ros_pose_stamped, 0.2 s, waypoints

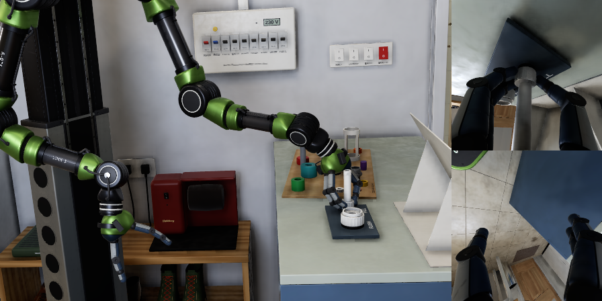R 296 -145 834, 47 28 -83, 42 76 50, 126, tips 0 -75 146, 12 74 147, -12 74 147. L 684 269 918, 42 -24 -88, 49 87 0, 25, tips 0 21 144, 12 -22 147, -12 -20 147. Base. Camera 1333 -1200 1500, -56 79 -26, 82 57 -5
right_pose: {position: {x: 0.2958, y: -0.1451, z: 0.8341}, orientation: {x: 0.275, y: 0.917, z: 0.213, w: 0.194}}
right_gripper: {position: 0.1261}
right_thumb: {thumb_x: 0.0000, thumb_y: -0.0749, thumb_z: 0.1456}
right_index: {index_x: 0.0115, index_y: 0.0737, index_z: 0.1467}
right_middle: {middle_x: -0.0115, middle_y: 0.0737, middle_z: 0.1467}
left_pose: {position: {x: 0.6842, y: 0.2688, z: 0.9175}, orientation: {x: 0.246, y: 0.937, z: -0.063, w: 0.238}}
left_gripper: {position: 0.0254}
left_thumb: {thumb_x: 0.0000, thumb_y: 0.0211, thumb_z: 0.1441}
left_index: {index_x: 0.0115, index_y: -0.0224, index_z: 0.1465}
left_middle: {middle_x: -0.0115, middle_y: -0.0204, middle_z: 0.1467}
base: {forward: 0.0000, left: 0.0000, turn_left: 0.000}

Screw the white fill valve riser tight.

right_pose: {position: {x: 0.2955, y: -0.1452, z: 0.8342}, orientation: {x: 0.275, y: 0.917, z: 0.213, w: 0.194}}
right_thumb: {thumb_x: 0.0000, thumb_y: -0.0748, thumb_z: 0.1456}
right_index: {index_x: 0.0115, index_y: 0.0736, index_z: 0.1468}
right_middle: {middle_x: -0.0115, middle_y: 0.0736, middle_z: 0.1467}
left_pose: {position: {x: 0.6830, y: 0.2691, z: 0.9186}, orientation: {x: 0.283, y: 0.927, z: -0.073, w: 0.235}}
left_gripper: {position: 0.0103}
left_thumb: {thumb_x: 0.0000, thumb_y: 0.0051, thumb_z: 0.1391}
left_index: {index_x: 0.0115, index_y: -0.0059, index_z: 0.1406}
left_middle: {middle_x: -0.0115, middle_y: -0.0063, middle_z: 0.1407}
base: {forward: 0.0001, left: 0.0000, turn_left: 0.000}
